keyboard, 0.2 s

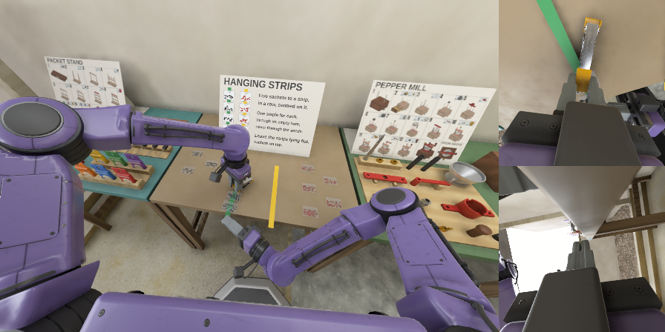R -75 544 219, -76 0 65, 0 100 0, 2. L -48 503 333, -5 100 -5, 68 0 -73, 20. Base. Camera 1307, 0 76 64, 100 0 0

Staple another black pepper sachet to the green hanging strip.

R> x1 L> x20
